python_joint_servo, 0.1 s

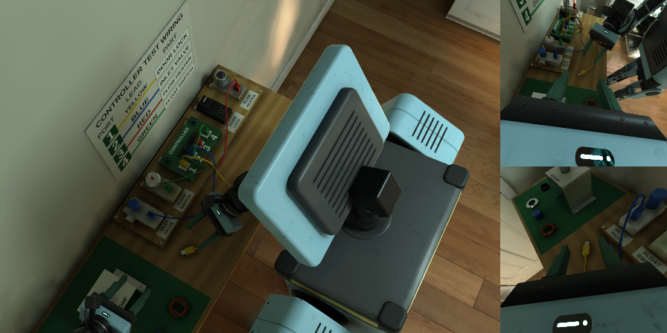R joints 30 5 -50 117 -156 70 -1, 366 120 89, 38 72 -58, 89 -47 -1, 54. L joints 33 50 4 102 -67 101 -57, 394 319 226, 1 -85 -53, -100 -1 0, 53. Torso joints 505. Base. Camera 73 360 1421, 19 -34 -92, -87 -50 1
right.servo_j([0.525, 0.091, -0.872, 2.044, -2.726, 1.214, -0.026])
right.gripper.move(0.054)
left.servo_j([0.575, 0.870, 0.075, 1.783, -1.176, 1.755, -1.001])
left.gripper.move(0.053)
torso.move(0.505)
base.move(0.000, 0.000, 0.000)

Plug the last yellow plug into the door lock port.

right.servo_j([0.526, 0.090, -0.871, 2.039, -2.725, 1.210, -0.028])
right.gripper.move(0.044)
